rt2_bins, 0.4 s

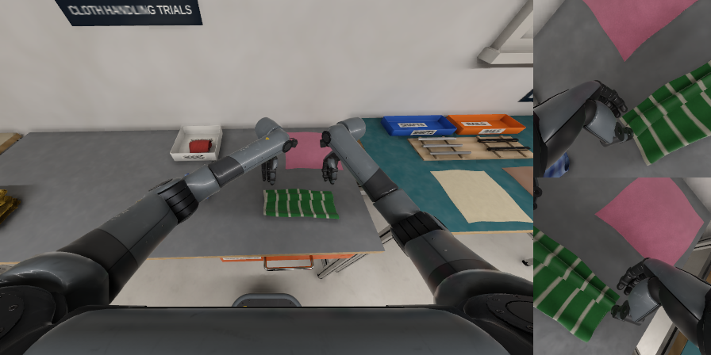R 569 -261 880, -62 -3 -78, 78 3 -62, 31, tips 17 23 123, 26 70 124, 6 71 124, -15 70 121. L 569 -23 877, -62 -1 -79, -79 -2 62, 31, tips 17 -23 124, 26 -70 124, 6 -71 125, -15 -70 121. Base. Head 0 52. Camera 125 0 1460, 62 0 -79, 0 -100 0

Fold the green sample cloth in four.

0 125 130 128 130 114 128 201 128 132 128 127 121 128 128 123 128 128 125 128 124 127 128 128 114 126 206 128 123 128 128 131 128 128 133 129 129 133 128 128 128 128 128 128
